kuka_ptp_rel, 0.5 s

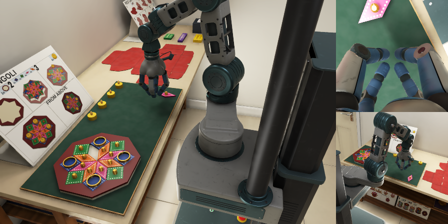R joints 81 -65 6 124 0 50 -116, 378 -246 79, 0 1 -100, -18 98 1, 19, tips 0 -19 158, 20 0 158, 0 19 157, -19 0 158. Torso joints 529. Base. Camera 7 636 665, 27 -76 -59, -95 -31 -4

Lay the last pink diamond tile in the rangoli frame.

PTP_REL {A1 3.81, A2 8.73, A3 5.24, A4 -5.27, A5 0.36, A6 0.26, A7 -5.00}
GRIP(18.8)
